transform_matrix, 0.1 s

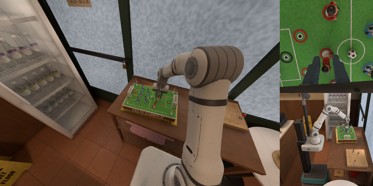R 525 233 103, 0 1 -100, -9 100 1, 23. Base. Camera -2 181 679, 64 26 -72, 38 -92 0
matrix: -0.996 -0.094 -0.004 0.525 -0.094 0.996 0.008 0.233 0.003 0.008 -1.000 0.103; gripper: 0.023
base: 0.000 0.000 0.000

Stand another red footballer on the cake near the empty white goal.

matrix: -0.999 -0.042 -0.004 0.524 -0.042 0.999 0.008 0.233 0.003 0.008 -1.000 0.132
